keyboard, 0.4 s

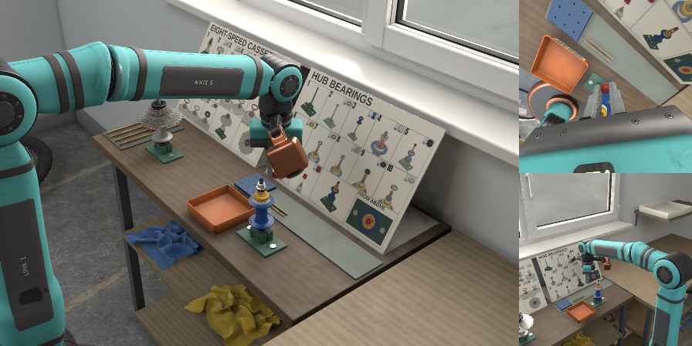R 34 725 1139, 0 100 1, 100 0 -3, 14. Camera 873, 0 54 84, 100 0 0

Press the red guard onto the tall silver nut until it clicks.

> a22 r27 s42 x14
